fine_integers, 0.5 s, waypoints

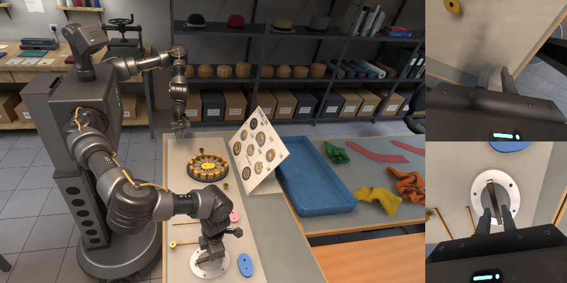R 464 -563 67, 1 0 -100, 12 -99 0, 24. L 419 121 85, 0 0 -100, -98 -20 0, 24. Base. Camera 328 -964 904, 20 77 -61, 98 -20 7
46390,-56311,6680,31336,1961,77,2386,41900,12079,8530,24306,-19846,27,2384,0,0,0

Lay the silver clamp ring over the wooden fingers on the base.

46409,-56257,4243,31340,1961,76,2386,41944,11975,8518,24314,-19852,-14,2384,19,0,3
